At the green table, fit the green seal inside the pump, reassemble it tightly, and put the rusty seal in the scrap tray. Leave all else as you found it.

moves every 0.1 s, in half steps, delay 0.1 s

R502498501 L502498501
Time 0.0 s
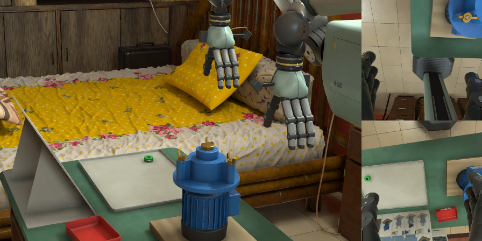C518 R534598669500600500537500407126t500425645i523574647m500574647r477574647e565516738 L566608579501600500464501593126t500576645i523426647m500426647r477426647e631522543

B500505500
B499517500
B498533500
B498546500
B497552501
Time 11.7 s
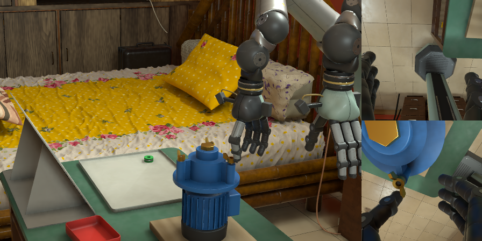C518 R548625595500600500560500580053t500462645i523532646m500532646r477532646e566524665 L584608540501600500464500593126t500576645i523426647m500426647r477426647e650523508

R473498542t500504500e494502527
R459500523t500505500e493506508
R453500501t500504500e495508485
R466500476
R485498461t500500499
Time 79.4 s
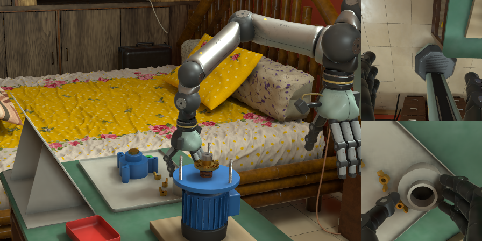C518 R512675673500600499593500463065t500458644i523535646m500540646r477533646e556571723 L583608540501600500464501593126t500576645i523426647m500426647r477426647e650523508

R504466498m500495500r500506501
R504438486502496501500m500494500r500502501
R508412470502490501500r500499500
R510398450500484500500
R513400429500476500500e488448456
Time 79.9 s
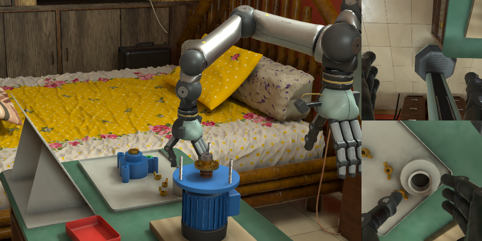C518 R513664670500600500594500467059t500461644i523536647m500538647r477538647e557566723 L583607540501600500464501593126t500576645i523426647m500426647r477426647e650523508

R516408417501472498500m500499500e486432436
R515408410501468498500e489426427
R516410408500468500500e497422422
R517414411500470500500e501428422
R518416404500468500500e503434414
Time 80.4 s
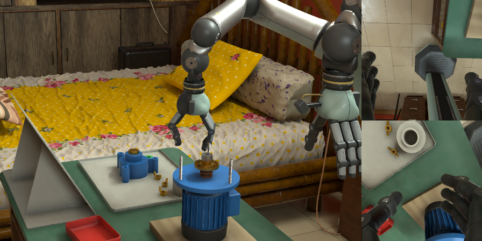C518 R517638648500600500600500492058t500461644i523536647m500537647r477536647e556548709 L583608540501600500464501593126t500576645i523426647m500426647r477426647e650523508

R519428400498468499500e508438406
R518444388498466499500e508452398
R520466382500466500500e504472394
R521484387500470500500
R518494402500474500500
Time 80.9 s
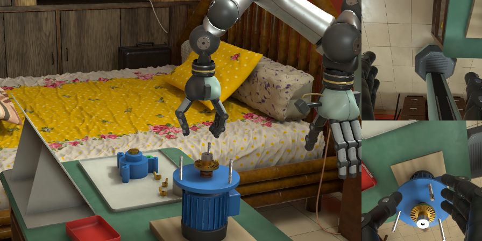C518 R522622620500600500597500523058t500461644i523536647m500536647r477536647e558533684 L583608540501600500464501593126t500576645i523426647m500426647r477426647e650523508

R514500423498480499500
R512508447497486501500
R509508473499492502500
R504504493
hold
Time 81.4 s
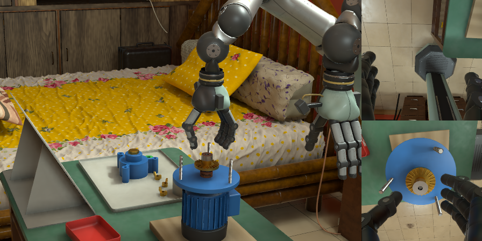C518 R525622601500600500592500539058t500461644i523536647m500536647r477536647e558534667 L583608540501600500464501593126t500576645i523426647m500426647r477426647e650523508

hold
hold
R512510507
R521522512
R519532511
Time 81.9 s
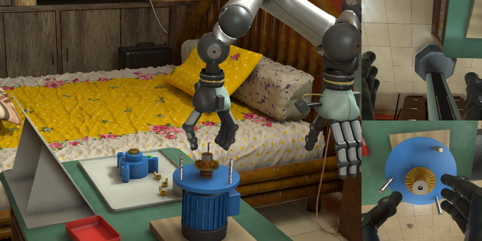C518 R526623601500600500592500539058t500461644i523536647m500536647r477536647e558534668 L583608540501600500464500593126t500576645i523426647m500426647r477426647e650523508

R514532504
R525522489
R541508482
R551498499t500503501
R548496528e503490532
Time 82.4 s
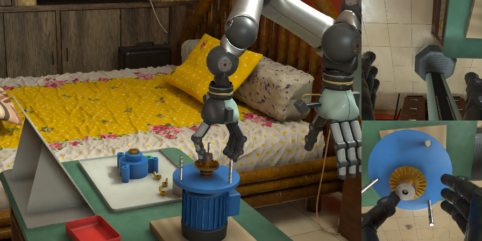C518 R532630600500600500592500539061t500458645i523536647m500536647r477536647e556537668 L583608540501600500464501593126t500576645i523426647m500426647r477426647e650523508

R523496552t500506500
R489498563t500507500
R454500552
R441500514t500499500
R455500474t500496500
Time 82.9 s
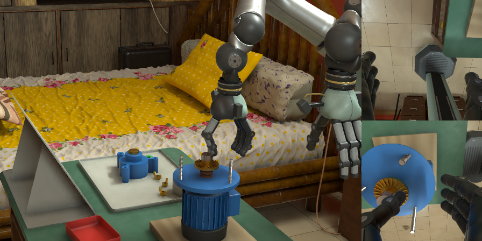C518 R535629609499600500592501540051t500468645i523536647m500536647r477536647e556536678 L584607540501600500464500593126t500576645i523426647m500426647r477426647e650523508

R479498449t500495500
R517496450500500500500t500495500
R547496462t500497500
R557496498
R549496531
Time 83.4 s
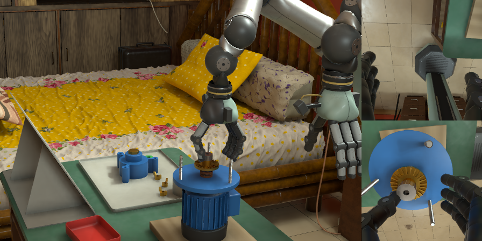C518 R532630599500600500592500539060t500459645i523536647m500536647r477536647e556537668 L583608540501600500464500593126t500576645i523426647m500426647r477426647e650523508

R518496552t500503500e501492547
R486498561t500504500
R456500548
R443500515
R454500476t500494501
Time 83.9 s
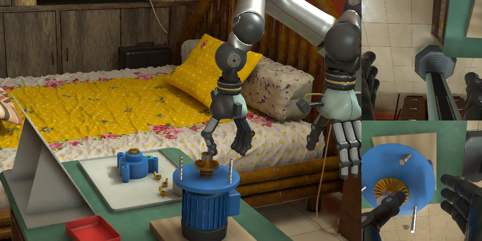C518 R535629609500600500592500540051t500468644i523536647m500536647r477536647e556536678 L584607540501600500464500593126t500576645i523426647m500426647r477426647e650523508

R479498449t500493501
R516498449t500494501
R545496466
R555496501t500499500
R546496531
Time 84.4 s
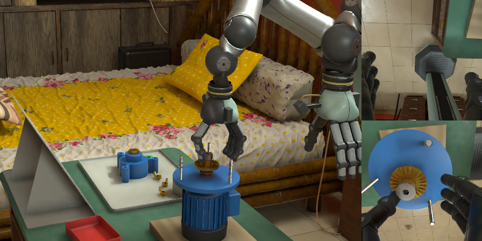C518 R532630599500600500592500539060t500459646i523536647m500536647r477536647e556537669 L583608540501600500464500593126t500576645i523426647m500426647r477426647e650523508

R517498551t500504499
R486498561t500505499e501496542
R454500552t500503499e501496522
R440500516
R451500476t500495501
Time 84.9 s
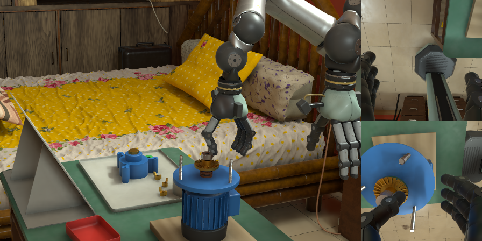C518 R535629609500600500591500541052t500467644i523536647m500536647r477536647e556536678 L584607540501600500464500593126t500576645i523426647m500426647r477426647e650523508

R478500450t500494501
R516496449t500495501
R545494461
R555496497
R546498531
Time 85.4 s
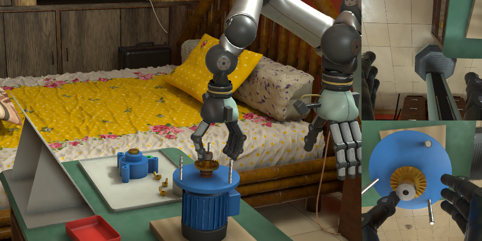C518 R532629599500600500592500539061t500458645i523536647m500536647r477536647e556537669 L583608540501600500464500593126t500576645i523426647m500426647r477426647e650523508

R518498552t500503500
R486500561t500505500
R453500549t500503500
R441500514
R457500475t500496500
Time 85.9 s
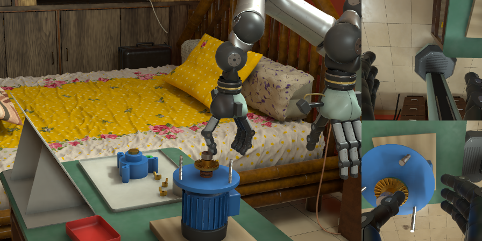C518 R535629609500600500592500540053t500466645i523536647m500536647r477536647e556536678 L584607540501600500464500593126t500576645i523426647m500426647r477426647e650523508

R480500451t500495500
R492498461
R495496481t500498500
R495496497
Rt500501500
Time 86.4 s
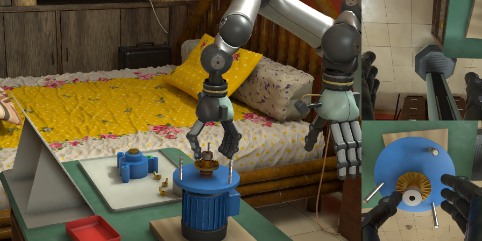C518 R528629601500600500592500539057t500461645i523536647m500536647r477536647e555538669 L583608540501600500464500593126t500576645i523426647m500426647r477426647e650523508

hold
hold
hold
hold
R507498504
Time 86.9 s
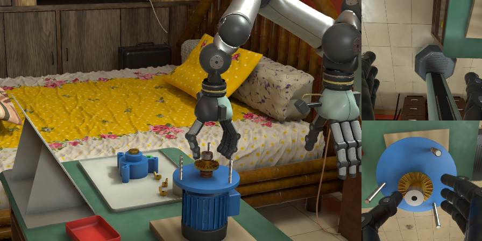C518 R527629602500600500592500539057t500462645i523536647m500536647r477536647e555538669 L583608540501600500464501593126t500576645i523426647m500426647r477426647e650523508

R512498503
R528498491e505494491
R543498481
R552496498
R548496528t500504500
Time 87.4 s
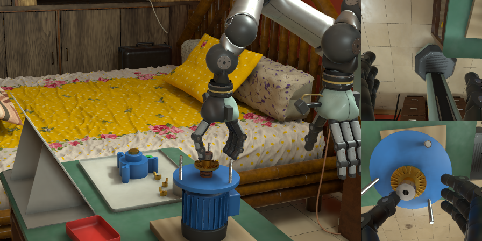C518 R532629600500600500592500539060t500459645i523536647m500536647r477536647e556537668 L583608540501600500464501593126t500576645i523426647m500426647r477426647e650523508

R521498551t500505500
R490498561
R455500550t500503500
R441502514t500497500
R455502474t500495500
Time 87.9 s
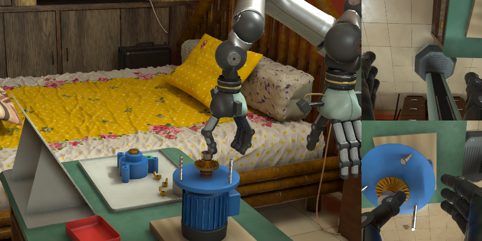C518 R535628609500600500592500540051t500468644i523536647m500536647r477536647e556536678 L584607540501600500464500593126t500576645i523426647m500426647r477426647e650523508

R481500450t500493501
R517498450
R546496464t500496500
R554496499t500499500e504492505
R546498531t500501500
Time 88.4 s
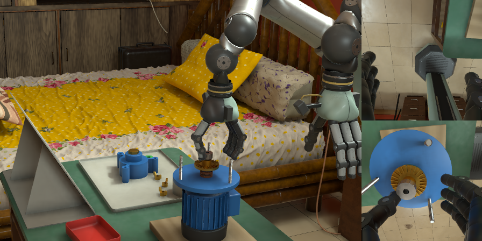C518 R532629599500600500592500539060t500459645i523536647m500536647r477536647e556537669 L583608540501600500464500593126t500576645i523426647m500426647r477426647e650523508

R518500552t500503500
R487500559t500505500
R454502547
R442502513t500497500
R457500475
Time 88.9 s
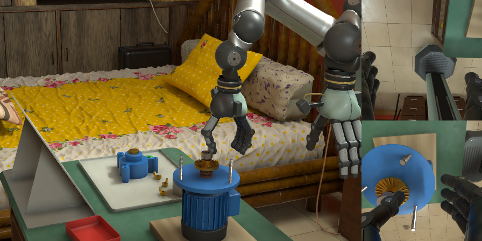C518 R535628609500600500592500540053t500466645i523536647m500536647r477536647e556536678 L584607540501600500464500593126t500576645i523426647m500426647r477426647e650523508

R480500454t500496500
R484496460t500498500
R478494478
R482496494
hold
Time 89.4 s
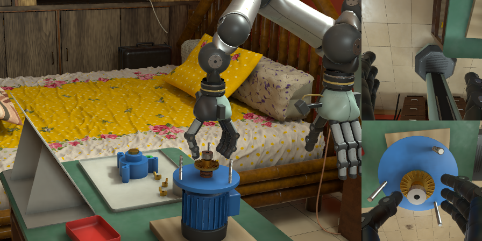C518 R526628600500600500592500539057t500462645i523536647m500536647r477536647e555538668 L584608540501600500464500593126t500576645i523426647m500426647r477426647e650523508

hold
hold
R502500501t500502500i500498500m500498500r500498500
R500502500t500505500i500495500m500495500r500495500
Rt500509500i500491500m500491500r500492500
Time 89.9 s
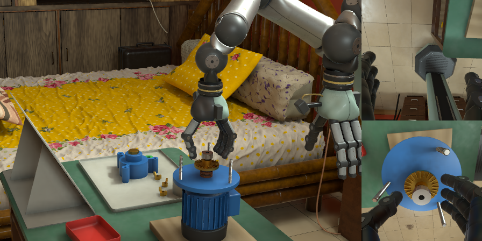C518 R525628600500600500592500539057t500462645i523536647m500536647r477536647e555538667 L583608540501600500464501593126t500576645i523426647m500426647r477426647e650523508

Rt500511500i500489500m500489500r500489500
Rt500512500i500488500m500488500r500488500
Rt500512500i500489500m500489500r500488500
Rt500503499i500498499m500498499r500498499
Rt500510497i500495498m500494498r500495498
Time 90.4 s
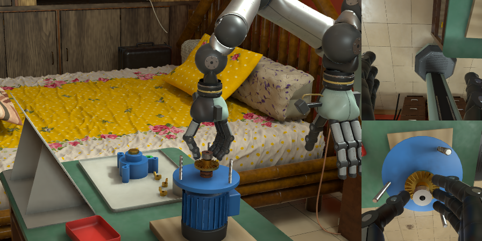C518 R525629600500600500592500539030t500475645i523522647m500522647r477522647e555539667 L583608540501600500464501593126t500576645i523426647m500426647r477426647e650523508

Rt500517494i500491497m500490497r500492497
Rt500521492i500488497m500488497r500489497
R501496503t500517494m500488497
R503494502i500494499m500485496r500494499
R505492503t500515494m500483494
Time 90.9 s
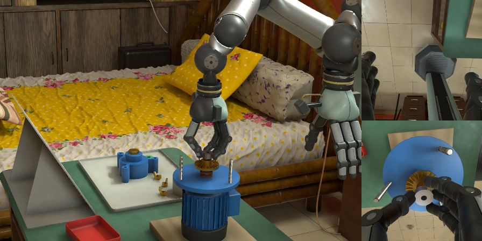C518 R524629600500600500592500539021t500483643i523510643m500522647r477512643e555538667 L583608540501600500464500593126t500576645i523426647m500426647r477426647e650523508

R507488504t500513495m500482494
R505482503t500510497i500500501m500485496r500500501
R502478504t500507498i500502501m500487496r500502501
R501478503t500503500i500504502m500488497r500504502
R500480500t500501500i500505502m500489497r500505502
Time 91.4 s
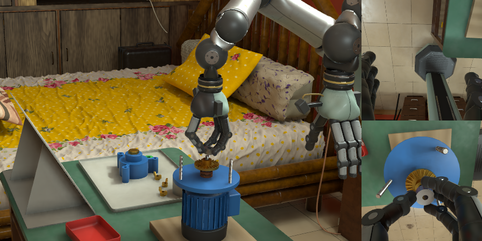C518 R525625601500600500592500539021t500484643i523508644m500523648r477509644e556537667 L584607540501600500464500593126t500576645i523426647m500426647r477426647e650523508

R502488501t500500501m500490497
Rt500500499i500504501m500492498r500504501
Rt500500499
Rm500494499
R500496504t500501500i500502501m500495499r500502501
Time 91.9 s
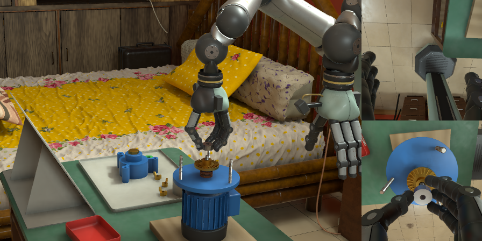C518 R525623600500600500592500539023t500480645i523514646m500520647r477515646e557536667 L583608540501600500464500593126t500576645i523426647m500426647r477426647e650523508

R492490514t500505499i500500499m500494498r500499500
R480486527t500508497i500498499m500492497r500498499e504490509
R463488548t500509497i500497499r500497499
R451494564t500508498i500498500
R438508580t500507498m500491497r500499500
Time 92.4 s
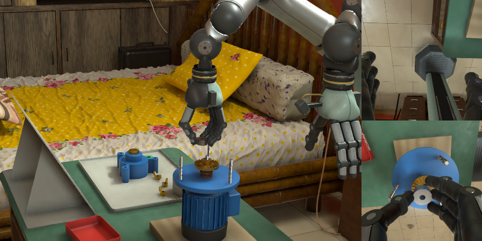C518 R520621606500600500592500539022t500481644i523513645m500520647r477514645e557534670 L584608540501600500464500593126t500576645i523426647m500426647r477426647e650523508

R426520591t500505498
R429542591t500504499i500501500m500492498r500501500
R435564585t500502499i500502500m500493498r500502500
R445582572t500501500r500502501
R449592565i500502501m500494499r500502501e469568514
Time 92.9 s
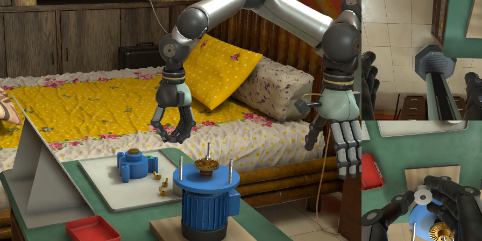C518 R501630628501600499592500539022t500481645i523513645m500521647r477514645e553540680 L583608540501600500464501593126t500576645i523426647m500426647r477426647e650523508

R453594561t500504499i500500501m500492498r500501500e469578514
R453596561t500506498i500499500r500499499e472582512
R452598563502500501500t500505499r500499500e476586505
R453596561t500504499i500500499m500494498e480588495
R457596558t500503499i500501500r500501500e484590488
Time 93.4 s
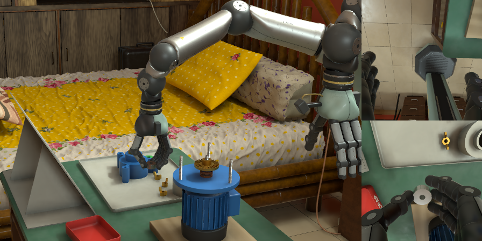C518 R487657645501600500592499539022t500480645i523514646m500520647r477515645e546561685 L583608540501600500464501593126t500576645i523426647m500426647r477426647e650523508

R459596555t500502499r500501500e488594477
R471584539501498503500m500495499e493582473
R483570522e499570469
R492548509t500505498m500494498r500499500e498550471
R501534503t500507498i500499500m500493498e501538478
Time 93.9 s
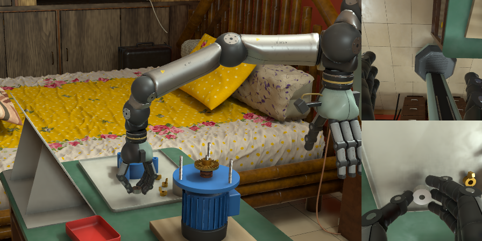C518 R476681657501600500592499540023t500479645i523514646m500520647r477516646e543582680 L583607540501600500464501593126t500576645i523426647m500426647r477426647e650523508

R504516500
Rm500492498r500499500
Rt500505499m500493498
Rt500504499m500494498r500501500
Rt500503499m500496499r500501500
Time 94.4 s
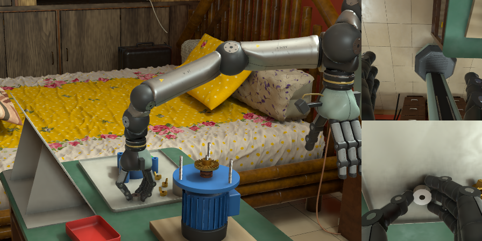C518 R476686657500600500592500540022t500480645i523514646m500519647r477514646e544587678 L584608540501600500464501593126t500576645i523426647m500426647r477426647e650523508

Rt500501500m500498500r500501500
Rt500499500m500500501
Ri500501500m500501500
Rt500499500i500502500r500501500
Rt500499500m500502500r500502500
Rt500497500i500504500m500504500r500504500
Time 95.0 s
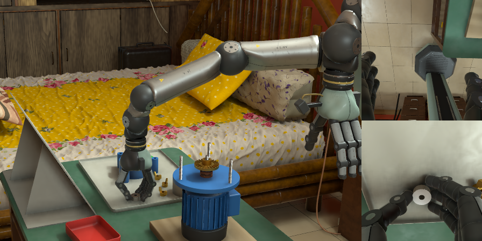C518 R476686657500600500592500540024t500478645i523515646m500520647r477516646e544587679 L583608540501600500464501593126t500576645i523426647m500426647r477426647e650523508

Rt500492500i500509500m500508500r500508500
Rt500487500i500513501m500512500r500512501
Rt500482500i500514501m500516500r500513501
Rt500480499i500514501m500519499r500514501
Rt500483499i500513500m500520498r500517500
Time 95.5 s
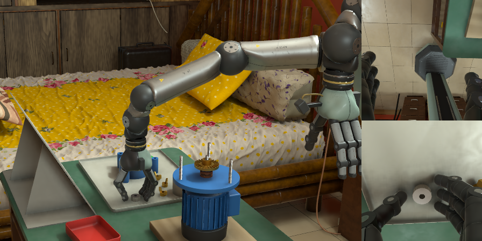C518 R476686657500600500592500540049t500466645i523528647m500533647r477527646e544587679 L583608540501600500464501593126t500576645i523426647m500426647r477426647e650523508

Rt500490500i500513500m500516499r500521500
Rt500492500i500513500m500508500r500524499
R504500500t500492501i500512500m500504501r500524498
Rt500490500i500512500m500505501r500523497
Rt500489501i500514500m500508501r500514499
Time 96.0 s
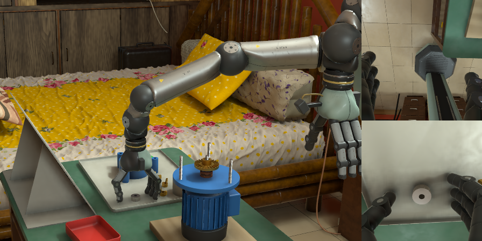C518 R476686657500600500592500540083t500450645i523546647m500551646r477556645e544587678 L583608540501600500464501593126t500576645i523426647m500426647r477426647e650523508

Rt500488500i500518499m500510500r500504501
Rt500487500i500520498m500511500r500500502
Rt500489500m500509500r500499502
Rt500491499i500503500
Rt500494499i500497501m500502500
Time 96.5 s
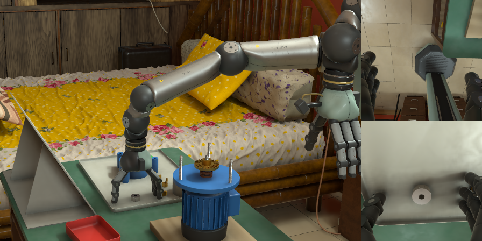C518 R476686657500600500592500540113t500434645i523570645m500565647r477565646e544587678 L583608540501600500464501593126t500576645i523426647m500426647r477426647e650523508

hold
Rt500499500m500499500
R504494500t500501500
R504476500t500503500i500499500
R506454497
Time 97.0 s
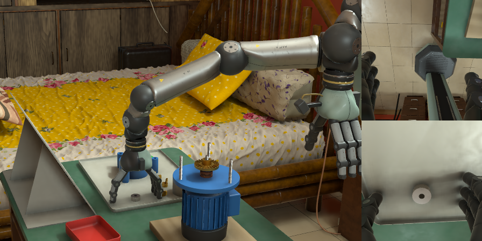C518 R476685657500600500592500540117t500431645i523566647m500565647r477565647e544586679 L583608540501600500464501593126t500576645i523426647m500426647r477426647e650523508

R513428489500504500500
R524408479500506500500
R535398463498508499500
R544402452498510499500e507434511
R551404444500512500500e509432501
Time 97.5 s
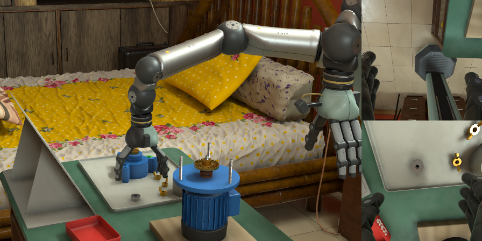C518 R482663651500600499594501535114t500433645i523565647m500565647r477565647e544573686 L583607540501600500464501593126t500576645i523426647m500426647r477426647e650523508

R553406440501512498500e511434488
R553408440501512498500e515430478
R554410439500512500500e520422473
R554410439498512499500e524424470
R555410437498512499500e525430464
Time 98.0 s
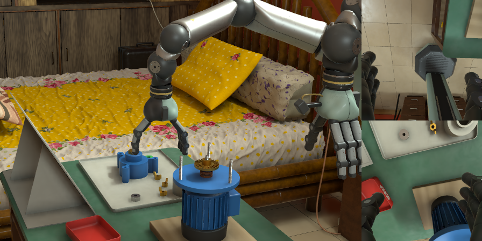C518 R496638635499600500597501525114t500433645i523565647m500565647r477565647e548553685 L583608540501600500464501593126t500576645i523426647m500426647r477426647e650523508

R560422433500512500500e526440459
R567436423501512498500e527448453
R571458416499512497500e518468453
R573476413498512499500e517472450
R567492423500512500500e515482453
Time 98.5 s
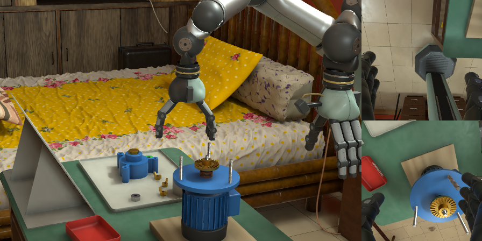C518 R513622614500600500599500513114t500433645i523565647m500565647r477565647e555537676 L583607540501600500464501593126t500576645i523426647m500426647r477426647e650523508

R557498438500508500500e509494461
R541504457498506499500
R528510472
R514508487498502499500
hold
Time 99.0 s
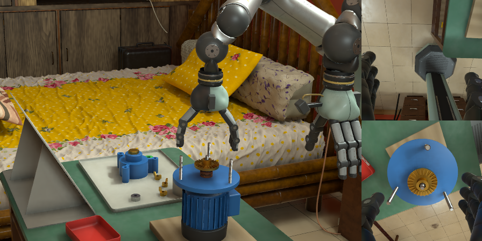C518 R525623601500600500600500507114t500433645i523565647m500565647r477565647e557535667 L583608540501600500464500593126t500576645i523426647m500426647r477426647e650523508

hold
R501498503
hold
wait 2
R499498502
hold
